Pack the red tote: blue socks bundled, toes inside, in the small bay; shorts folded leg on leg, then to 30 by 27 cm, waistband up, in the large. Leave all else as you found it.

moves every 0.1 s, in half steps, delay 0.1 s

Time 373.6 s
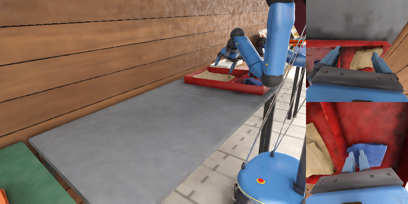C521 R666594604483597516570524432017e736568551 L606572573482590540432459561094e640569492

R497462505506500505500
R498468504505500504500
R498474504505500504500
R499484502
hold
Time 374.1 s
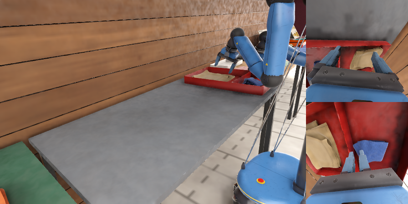C521 R666585605478595521568530434017e736568552 L606572573482590540432459561094e640569492

hold
hold
R490486515503500504540 L496496503
R478474532505500507540 L490490506502500501500
R474470536505500507540 L487488509
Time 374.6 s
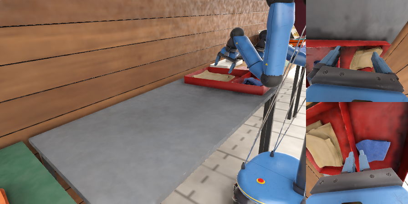C521 R664582608476594523568534434017e733568554 L605571574482590540432459560094e639569493

R475470534506500505540 L483486512502500501500
R476468535506500505537 L482484514
R476468535507500508500 L483482512501500503500
R475468534507500508500 L481480513503500504500
R475468534506500505537 L481480513
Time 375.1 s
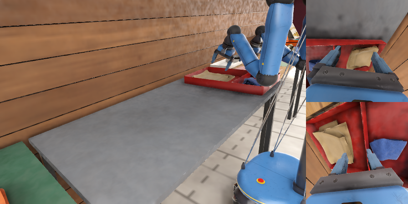C521 R657573618470591529565542437059e723569561 L601567578480589542432457560094e636569500

R476472535505500504500 L480480515502500501500
R477478533 L480482515501500503500
R476478537 L481482513503500504500
R472476544 L482482514
R471472546502500501500 L483482512502500501500
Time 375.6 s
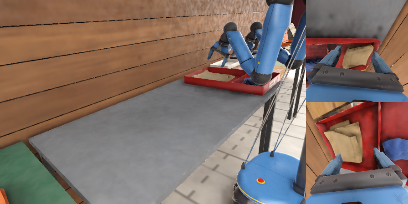C521 R650566628468590530565544438094e712568571 L595562581479588543433454559094e633568507

R471472546 L484484510
R474476541 L487488509501500503500
R480482533 L489488508
R490488517 L496492505
hold
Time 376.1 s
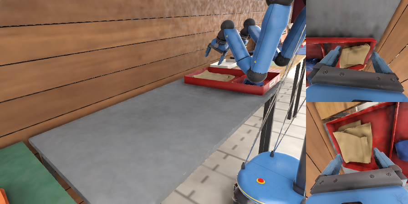C521 R644561638468590531565544438094e704565580 L592559584478587544434453559094e630567511

hold
hold
hold
hold
hold
hold
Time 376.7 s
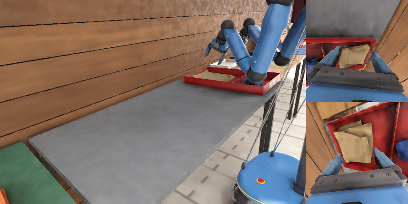C521 R644561638468589531564545438094e704565580 L592558584478587544434453559094e630567511

hold
hold
hold
hold
hold
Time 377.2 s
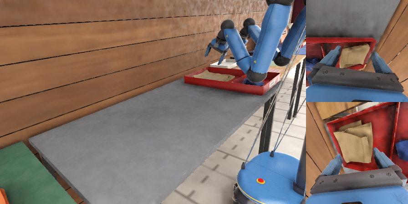C521 R644561638468589531564545438094e704565580 L592558584478587544434453559094e630567511

hold
hold
hold
hold
hold
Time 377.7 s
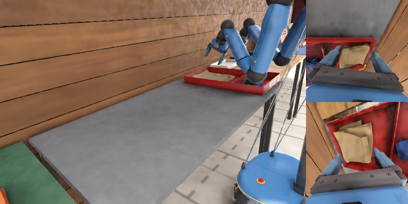C521 R644561638468589531564545438094e704565580 L592558584478587544434453559094e630567511

done
